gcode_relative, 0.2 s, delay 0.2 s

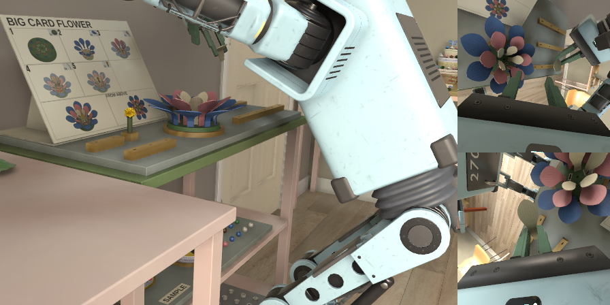R 418 -90 1021, -48 -7 -87, 68 59 -43, 16. L 375 76 1068, 25 -62 -74, -17 -79 59, 48. Base. Camera -244 1119 1085, 44 -86 -25, -88 -47 5

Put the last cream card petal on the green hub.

T1 G91 G1 X0.0 Y0.0 Z0.0 A0.0 B0.0 C0.0 S12.7
T2 G91 G1 X-2.3 Y-18.4 Z1.7 A-1.0 B-6.1 C-4.7 S47.6
